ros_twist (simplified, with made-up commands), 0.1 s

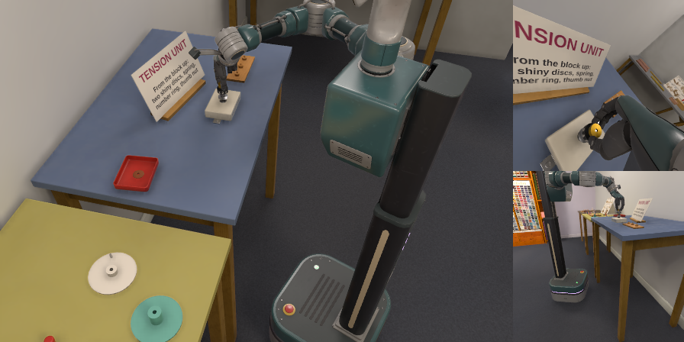R 554 -96 979, -1 1 -100, 73 -69 -1, 18, tips 15 30 124, 24 63 125, 7 62 125, -10 43 56, -22 41 51. Base. Camera -176 835 1798, 37 -59 -72, -83 -55 1

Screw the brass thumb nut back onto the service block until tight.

twist: {linear: {x: 0.000, y: 0.000, z: 0.000}, angular: {x: 0.00, y: 0.00, z: -0.07}}
gripper: {position: 0.017}
thumb: {thumb_x: -0.005, thumb_y: -0.030, thumb_z: 0.005}
index: {index_x: 0.005, index_y: 0.021, index_z: 0.005}
middle: {middle_x: 0.000, middle_y: 0.016, middle_z: 0.005}
ring: {ring_x: 0.000, ring_y: 0.000, ring_z: 0.000}
little: {little_x: 0.000, little_y: 0.000, little_z: 0.000}
cmd_vel: {linear: {x: 0.000, y: 0.000}, angular: {z: 0.00}}
